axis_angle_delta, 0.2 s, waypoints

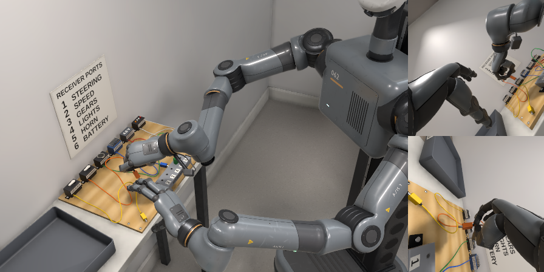R 736 -147 100, 29 -56 -78, 95 3 32, 0, tips 17 45 107, 25 57 108, 6 45 64, -14 43 56. L 741 67 151, 54 -68 -50, -3 58 -82, 96, tips 17 13 122, 29 -106 123, 6 -107 125, -18 -107 121. Camera 842 789 929, -26 -74 -62, -93 37 -5

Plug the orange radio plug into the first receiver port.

right position: -2.0 0.7 0.3; rotation: -0.92 -0.38 0.07 10.0; thumb: 0.1 0.5 -0.2; index: 0.0 -0.5 -0.2; middle: 0.0 0.0 0.0; ring: 0.0 0.0 0.0
left position: 0.0 0.0 0.0
